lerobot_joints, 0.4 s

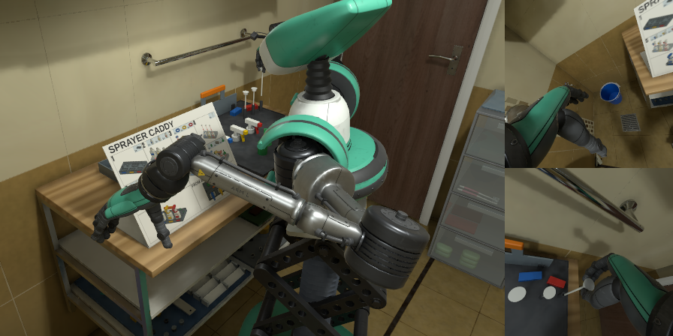R joints 118 88 -101 47 78 -62 10, 385 -819 211, -1 1 -100, 63 -77 -2, 13, tips 15 34 123, 23 61 125, 6 62 125, -10 42 56, -22 41 51. L joints 90 131 -62 133 106 -66 6, 302 438 282, -1 0 -100, -100 0 1, 96, tips 15 12 123, 21 -106 124, 4 -106 125, -12 -107 122, -28 -104 102. Torso joints 241. Base. Camera -43 959 797, 21 -83 -52, -96 -27 4
{"right_j1.pos": 118.0, "right_j2.pos": 88.0, "right_j3.pos": -101.0, "right_j4.pos": 46.9, "right_j5.pos": 77.7, "right_j6.pos": -61.9, "right_j7.pos": 10.2, "right_grip.pos": 13, "right_thumb_x.pos": 15.2, "right_thumb_y.pos": 33.9, "right_thumb_z.pos": 123.4, "right_index_x.pos": 23.5, "right_index_y.pos": 60.7, "right_index_z.pos": 124.9, "right_middle_x.pos": 5.7, "right_middle_y.pos": 62.3, "right_middle_z.pos": 124.7, "right_ring_x.pos": -10.4, "right_ring_y.pos": 42.1, "right_ring_z.pos": 56.2, "right_little_x.pos": -21.9, "right_little_y.pos": 41.4, "right_little_z.pos": 51.0, "left_j1.pos": 89.9, "left_j2.pos": 130.6, "left_j3.pos": -61.5, "left_j4.pos": 133.4, "left_j5.pos": 105.5, "left_j6.pos": -66.5, "left_j7.pos": 6.5, "left_grip.pos": 100, "left_thumb_x.pos": 15.1, "left_thumb_y.pos": 12.0, "left_thumb_z.pos": 123.1, "left_index_x.pos": 21.1, "left_index_y.pos": -105.7, "left_index_z.pos": 124.2, "left_middle_x.pos": 4.0, "left_middle_y.pos": -106.2, "left_middle_z.pos": 125.3, "left_ring_x.pos": -12.5, "left_ring_y.pos": -106.9, "left_ring_z.pos": 121.5, "left_little_x.pos": -28.1, "left_little_y.pos": -104.4, "left_little_z.pos": 102.2, "t1.pos": 241.4, "forward.pos": 0.0, "left.pos": 0.0, "turn_left.pos": 0.0}

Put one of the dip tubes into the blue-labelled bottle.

{"right_j1.pos": 118.9, "right_j2.pos": 94.0, "right_j3.pos": -99.2, "right_j4.pos": 59.7, "right_j5.pos": 72.0, "right_j6.pos": -65.1, "right_j7.pos": 16.6, "right_grip.pos": 0, "right_thumb_x.pos": 16.2, "right_thumb_y.pos": 44.6, "right_thumb_z.pos": 119.9, "right_index_x.pos": 23.0, "right_index_y.pos": 56.4, "right_index_z.pos": 123.7, "right_middle_x.pos": 5.5, "right_middle_y.pos": 56.6, "right_middle_z.pos": 122.5, "right_ring_x.pos": -10.6, "right_ring_y.pos": 42.3, "right_ring_z.pos": 56.0, "right_little_x.pos": -21.5, "right_little_y.pos": 41.4, "right_little_z.pos": 50.9, "left_j1.pos": 90.0, "left_j2.pos": 130.7, "left_j3.pos": -61.6, "left_j4.pos": 133.4, "left_j5.pos": 105.6, "left_j6.pos": -66.5, "left_j7.pos": 6.3, "left_grip.pos": 100, "left_thumb_x.pos": 15.1, "left_thumb_y.pos": 12.0, "left_thumb_z.pos": 123.1, "left_index_x.pos": 21.1, "left_index_y.pos": -105.7, "left_index_z.pos": 124.2, "left_middle_x.pos": 4.0, "left_middle_y.pos": -106.2, "left_middle_z.pos": 125.3, "left_ring_x.pos": -12.5, "left_ring_y.pos": -106.9, "left_ring_z.pos": 121.5, "left_little_x.pos": -28.1, "left_little_y.pos": -104.4, "left_little_z.pos": 102.2, "t1.pos": 241.4, "forward.pos": 0.0, "left.pos": 0.0, "turn_left.pos": 0.0}
